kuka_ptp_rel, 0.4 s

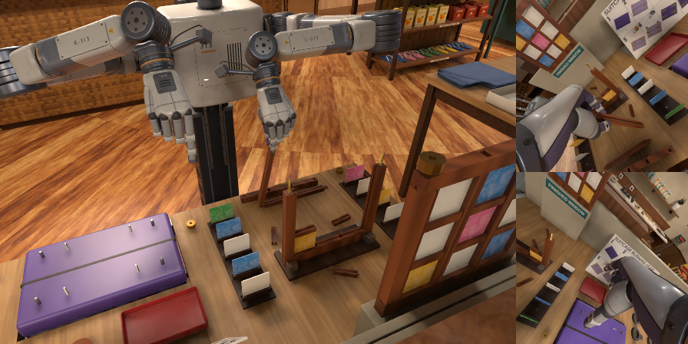R joints 105 55 -80 117 76 -89 60, 523 -210 347, 0 0 -100, 100 0 0, 72, tips 15 -12 123, 15 105 124, 6 43 74, -10 40 66, -22 39 60. L joints 101 24 -91 122 64 -91 91, 461 6 246, 0 3 -100, -99 11 0, 4, tips 15 -33 124, 15 -60 126, 7 -45 63, -10 -42 57, -22 -41 51. Torso joints 710. Base. Camera 1133 -299 719, -74 29 -60, 39 92 -3

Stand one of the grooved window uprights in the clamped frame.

R: PTP_REL {A1 -0.10, A2 0.06, A3 -0.05, A4 0.04, A5 -0.08, A6 0.10, A7 0.00}
R: GRIP(71.3)
L: PTP_REL {A1 5.09, A2 -1.72, A3 0.05, A4 -13.07, A5 3.45, A6 -1.50, A7 -11.43}
L: GRIP(0.0)
